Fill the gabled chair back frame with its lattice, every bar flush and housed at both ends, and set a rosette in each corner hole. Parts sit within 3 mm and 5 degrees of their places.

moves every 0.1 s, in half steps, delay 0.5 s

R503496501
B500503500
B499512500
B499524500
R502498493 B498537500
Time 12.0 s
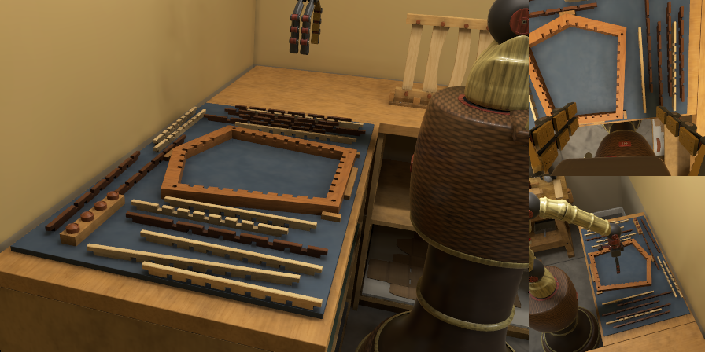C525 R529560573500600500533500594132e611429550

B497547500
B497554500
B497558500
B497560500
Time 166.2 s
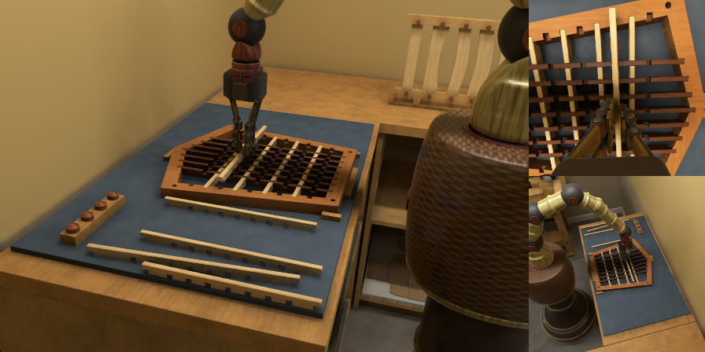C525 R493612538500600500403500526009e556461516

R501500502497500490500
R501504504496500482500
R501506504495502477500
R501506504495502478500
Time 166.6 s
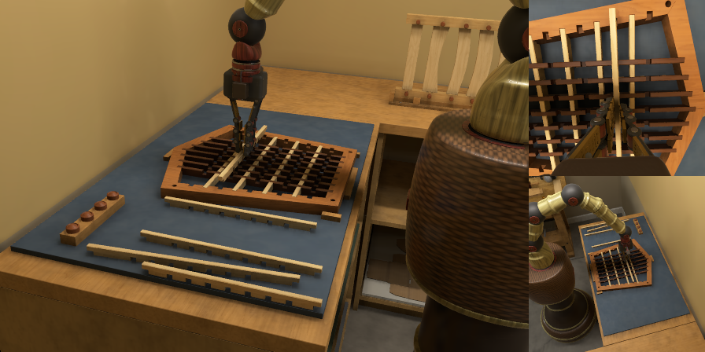C525 R493612539500600500404500526009e556461516

R503508501498500486500
R504510501
R505506503
R504502507
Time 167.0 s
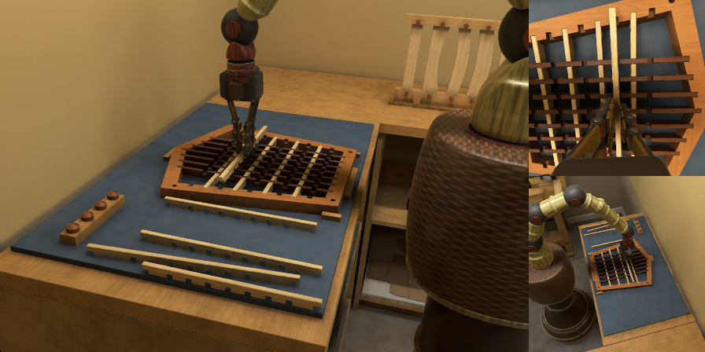C525 R493613539510599497404511527009e551465518

R505504509
R505506509
R506510505
R505514503
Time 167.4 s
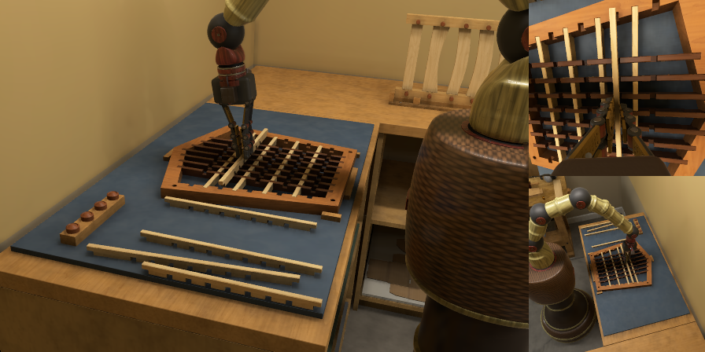C525 R493615540516599496405517526009e548468518

R505516503
R504518501
R506520498
R505520494
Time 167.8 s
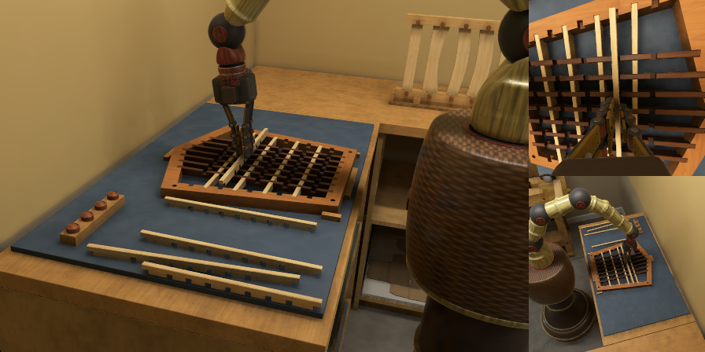C525 R493615541517599496405517526009e548469519

R504518492
R503518489
R501518491
R503518497
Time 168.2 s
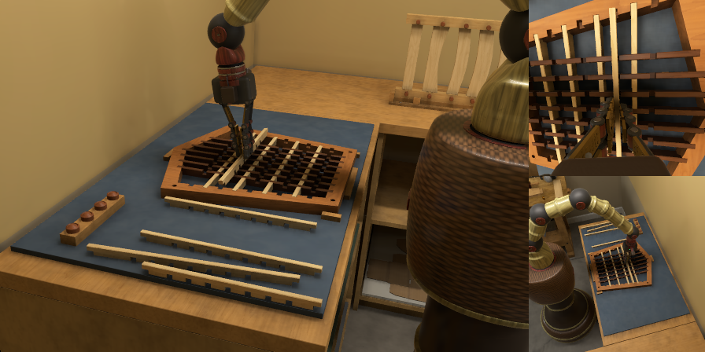C525 R493615541517599496405517526009e548469519

R503508501
R501508504499500504500
R501508504501500508500
R501508504502500514500
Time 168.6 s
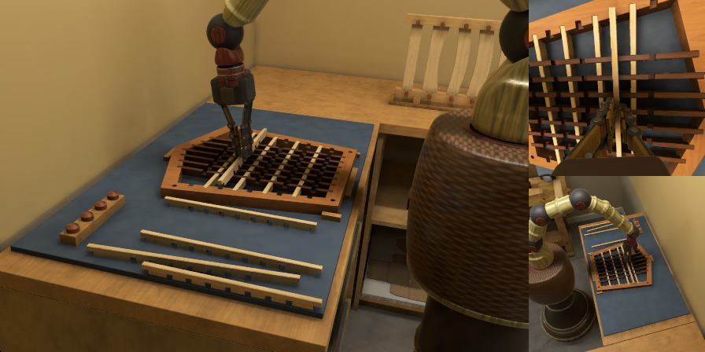C525 R492617540517599497405517526009e547470519

R505508503505500522500
R507506502506500525500
R507502502505500517500
R505502503502500506500
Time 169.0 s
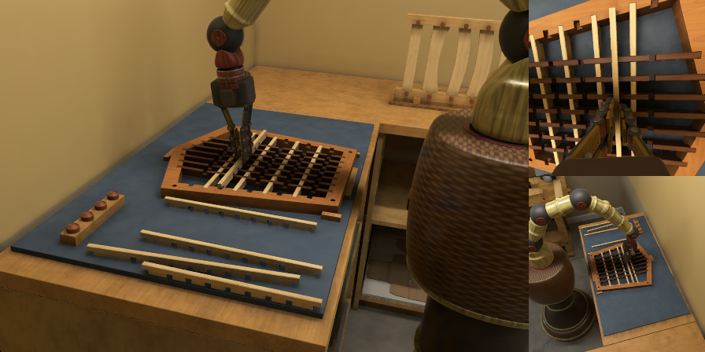C525 R492617540515599497405515527009e548470519

hold
hold
R503498501
R501494502
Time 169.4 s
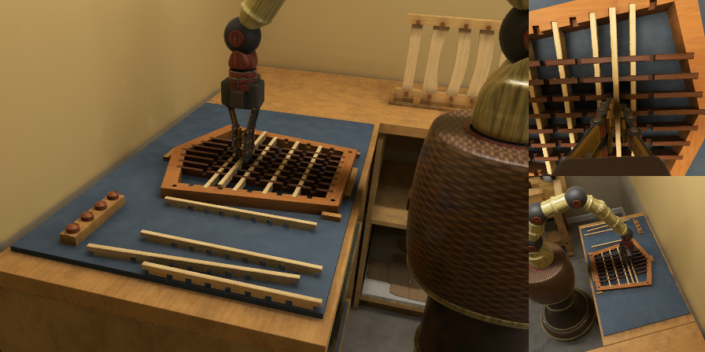C525 R493617540501600500404500527009e553465517

R501492502
R500490500
hold
hold
hold
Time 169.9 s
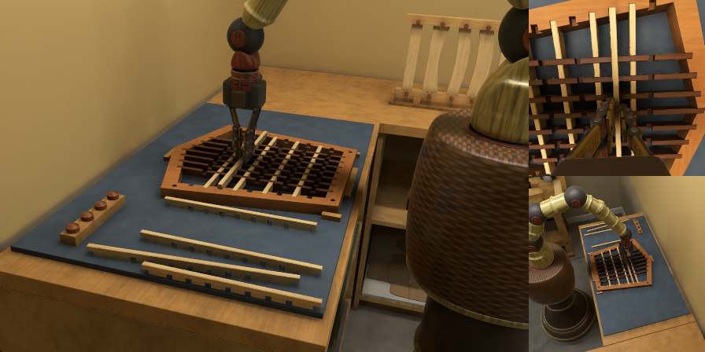C525 R493617540501600500404501527009e553465517

R506496513498500494500
R510498520496500487500
R510500518493500479500
R504502507493500477500
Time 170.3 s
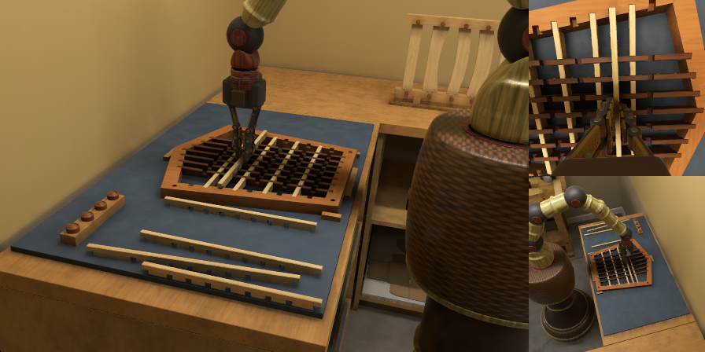C525 R493617540501600500404501527009e553464517

R506504505495500483500
R507506502
R508506499
R507506496
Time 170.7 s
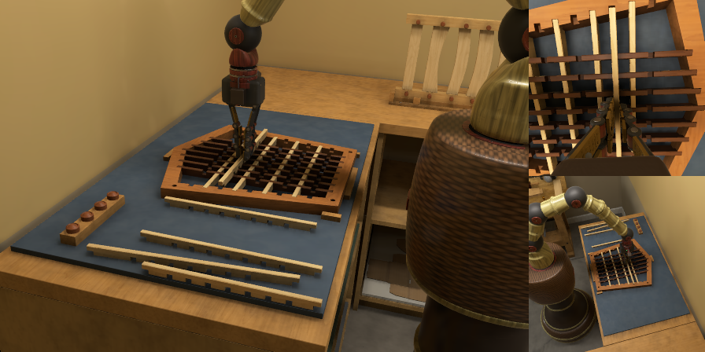C525 R494616542507600498404507527009e551467519

R506506492
R503506491
R502506493
R501506497
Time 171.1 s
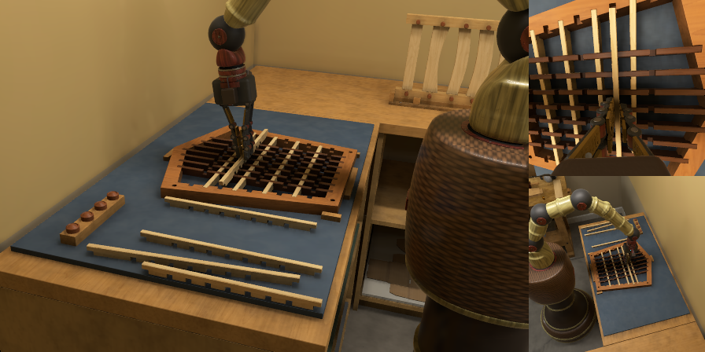C525 R493617542516599496405517527009e548469520

R500506500
R499506503501500504500
R499506503502500508500
R501506502504500513500
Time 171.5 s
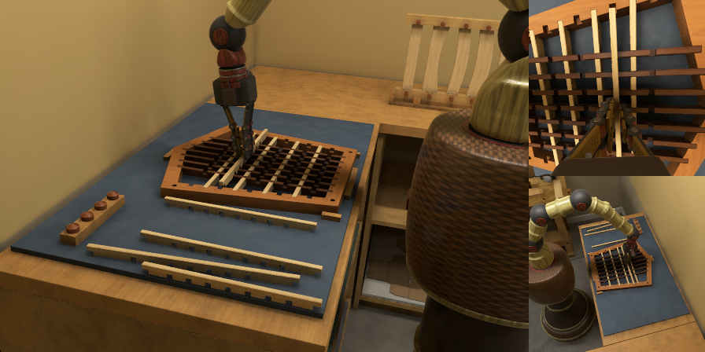C525 R493617542516599496405517527009e548470520

R504506501505498522500
R506502500506498525500
R506500500504500518500
hold
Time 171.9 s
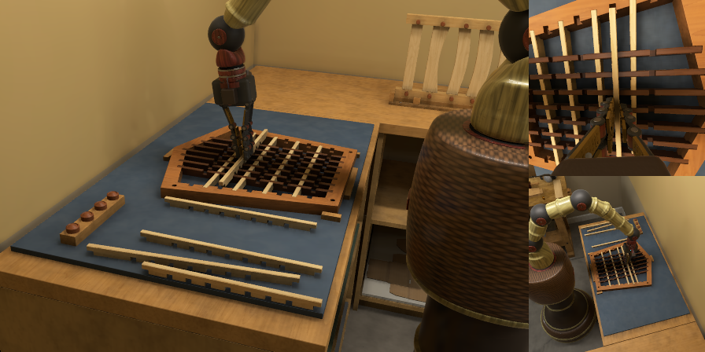C525 R493617542516599496405516527009e548470520

R502500499500500500500
hold
hold
hold
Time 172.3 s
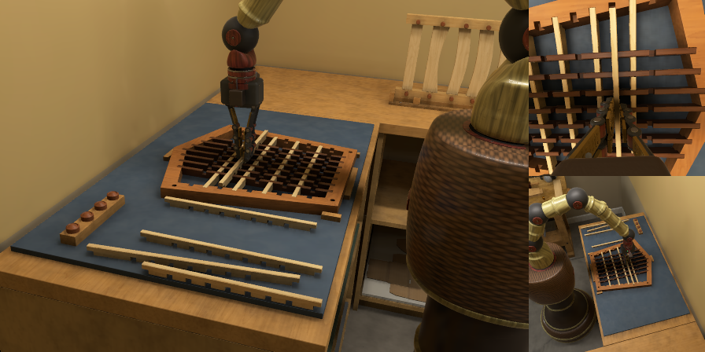C525 R494617542502600500404501527009e553465519

R503496501500500500500
hold
hold
hold
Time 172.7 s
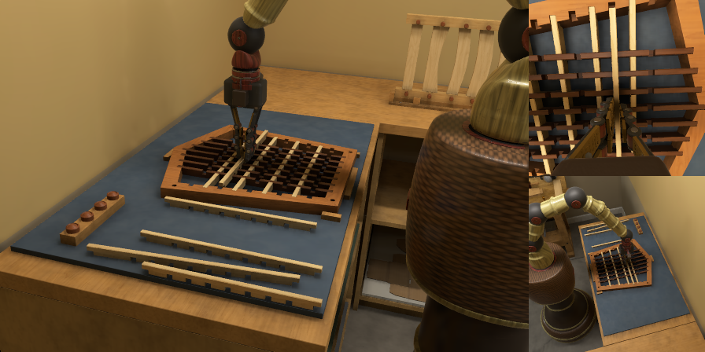C525 R494617542501600500404501527009e553465519

R502496499500500500510
hold
hold
hold
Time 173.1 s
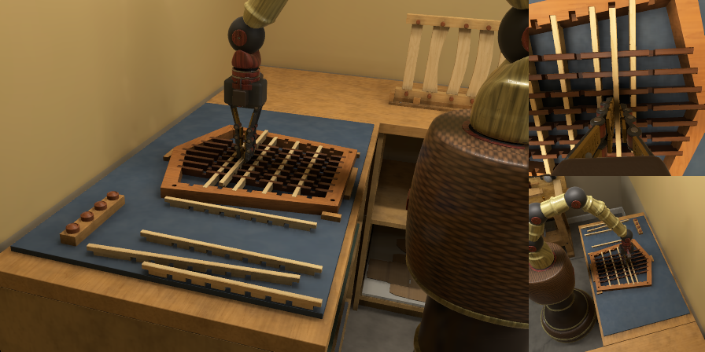C525 R494617542502600500404502527009e553465519

R504498501
hold
R503494501
R502486499501500502500
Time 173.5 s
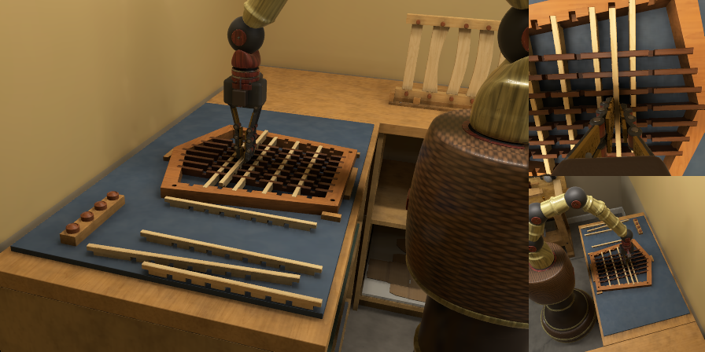C525 R494617542502600500404502527016e553465519

R506482498
R520488496
R523500495
R520512496
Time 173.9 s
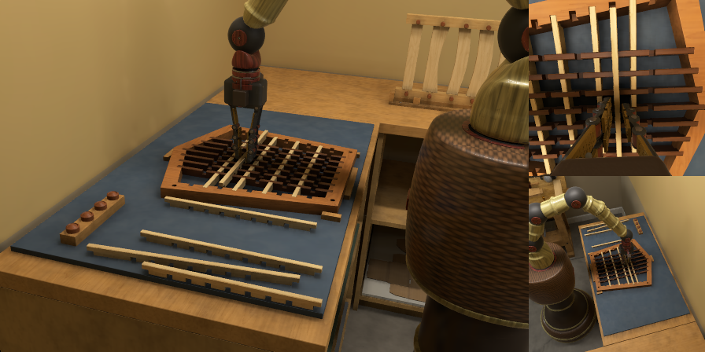C525 R494617542502600500404502527019e553465519

R510516499
R508516499
R508510499
R510498497499498496500
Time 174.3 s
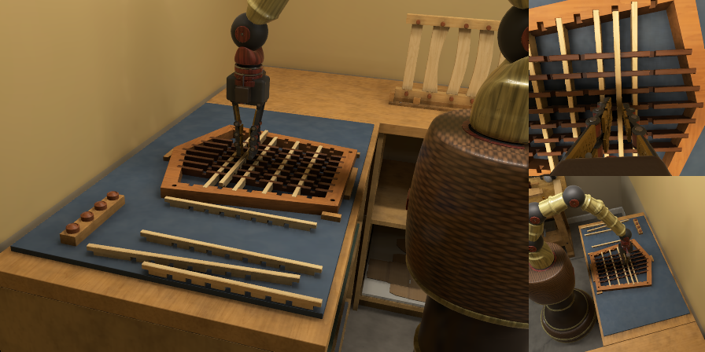C525 R496615541501600500404501527019e556462518

R509482489499492496500
R506464473499480498500
R496456455500466500500
R496470434498450501500
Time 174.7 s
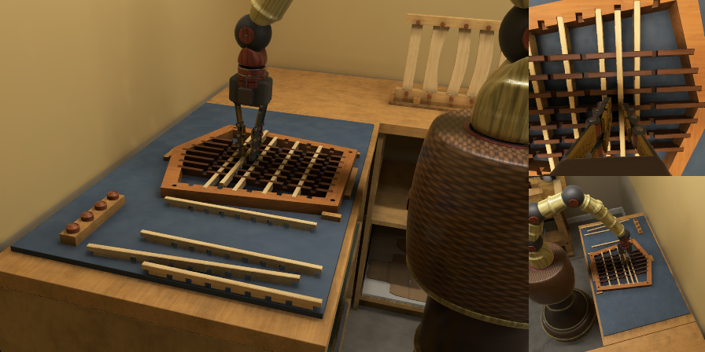C525 R496616541499600501404499527019e556463518

R492488423498440501500
R492498416500434500500
R490498415500434500500
R492496414497434499500
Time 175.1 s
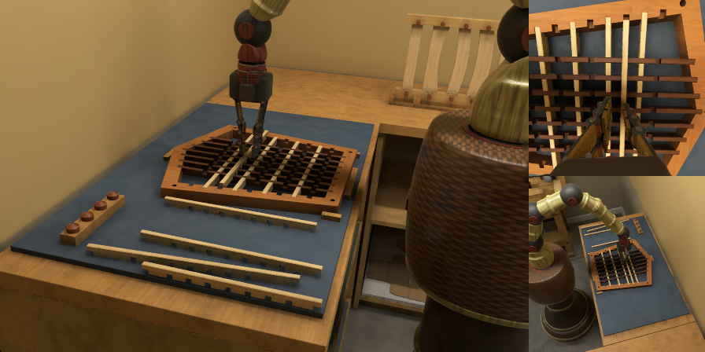C525 R497611537500600500401500515019e558459514

R492496416497434499500
R492496416498432501500
R494498416498432501500
R494496416498434501500
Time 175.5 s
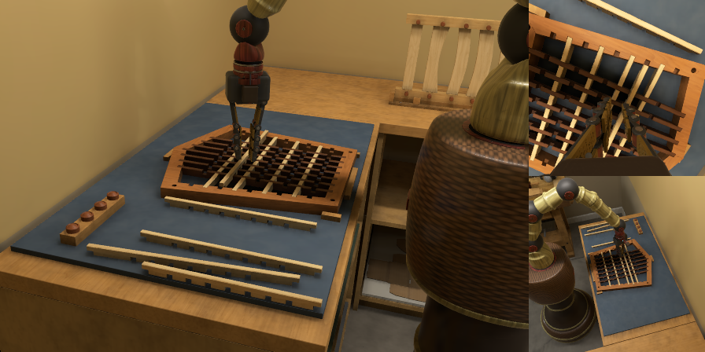C525 R494610520501600501404501471019e558457505

R492498416498436501500
R492500421498438501500
R493504431498446501500
R497504451498460501500
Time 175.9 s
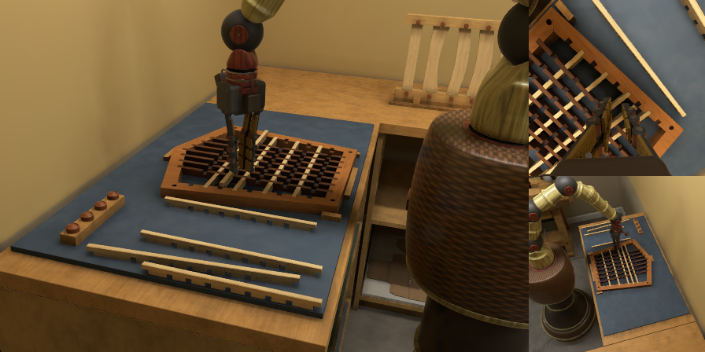C525 R492609503501600501428501431019e556457496

R499500471498476501500
hold
R502496499
hold
